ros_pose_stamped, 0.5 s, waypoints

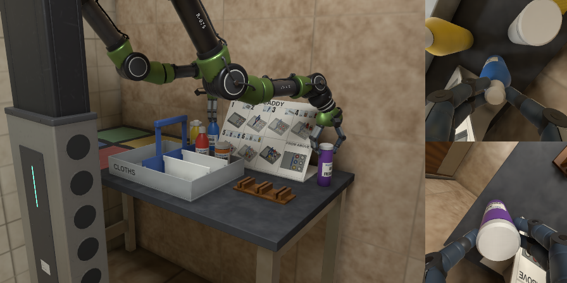R 625 -454 131, 0 -1 -100, -70 71 0, 39, tips 0 -27 145, 12 29 147, -12 28 146. L 680 95 164, 0 0 -100, 87 50 0, 16, tips 0 18 145, 12 -15 146, -12 -16 146. Base. Camera -562 -895 489, 75 60 -26, 63 -78 0
right_pose: {position: {x: 0.6254, y: -0.4543, z: 0.1309}, orientation: {x: 0.381, y: -0.925, z: 0.003, w: 0.002}}
right_gripper: {position: 0.0391}
right_thumb: {thumb_x: 0.0000, thumb_y: -0.0273, thumb_z: 0.1446}
right_index: {index_x: 0.0115, index_y: 0.0294, index_z: 0.1465}
right_middle: {middle_x: -0.0115, middle_y: 0.0283, middle_z: 0.1464}
left_pose: {position: {x: 0.6798, y: 0.0950, z: 0.1642}, orientation: {x: 0.500, y: 0.866, z: -0.002, w: 0.000}}
left_gripper: {position: 0.0161}
left_thumb: {thumb_x: 0.0000, thumb_y: 0.0177, thumb_z: 0.1447}
left_index: {index_x: 0.0115, index_y: -0.0155, index_z: 0.1464}
left_middle: {middle_x: -0.0115, middle_y: -0.0156, middle_z: 0.1465}
base: {forward: 0.0000, left: 0.0000, turn_left: 0.000}

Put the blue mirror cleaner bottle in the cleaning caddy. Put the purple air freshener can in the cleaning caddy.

right_pose: {position: {x: 0.6249, y: -0.4536, z: 0.1592}, orientation: {x: 0.381, y: -0.925, z: 0.004, w: 0.002}}
right_gripper: {position: 0.0241}
right_thumb: {thumb_x: 0.0000, thumb_y: -0.0044, thumb_z: 0.1364}
right_index: {index_x: 0.0115, index_y: 0.0094, index_z: 0.1405}
right_middle: {middle_x: -0.0115, middle_y: 0.0099, middle_z: 0.1416}
left_pose: {position: {x: 0.6800, y: 0.0958, z: 0.1735}, orientation: {x: 0.500, y: 0.866, z: 0.001, w: 0.001}}
left_gripper: {position: 0.0010}
left_thumb: {thumb_x: 0.0000, thumb_y: 0.0023, thumb_z: 0.1382}
left_index: {index_x: 0.0115, index_y: -0.0035, index_z: 0.1414}
left_middle: {middle_x: -0.0115, middle_y: -0.0028, middle_z: 0.1424}
base: {forward: 0.0000, left: -0.0003, turn_left: 0.000}
